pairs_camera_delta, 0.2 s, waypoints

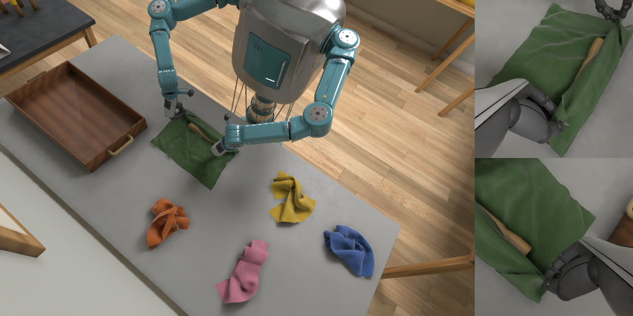R -253 -207 1160, 26 -3 97, -55 82 17, 0, tips 16 43 122, 21 56 124, 5 57 123. L -46 -49 1108, 29 -7 95, 82 -50 -29, 0, tips 16 -42 122, 21 -55 124, 4 -55 123. Base. Camera 1792, 12 -47 -87

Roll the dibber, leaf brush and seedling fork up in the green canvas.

R: position x=-3 y=+3 z=-2 rotation rx=+0.8 ry=+0.6 rz=-0.2 grip=+1 thumb thumb_x=+1 thumb_y=+5 thumb_z=-2 index index_x=+0 index_y=-5 index_z=-2 middle middle_x=+0 middle_y=-1 middle_z=+0 | L: position x=-2 y=+2 z=-1 rotation rx=+0.4 ry=+0.3 rz=-0.1 thumb thumb_x=+1 thumb_y=-7 thumb_z=-3 index index_x=+0 index_y=+6 index_z=-2 middle middle_x=+0 middle_y=+0 middle_z=+0 | base forward=+0 left=+0 turn_left=+0.0
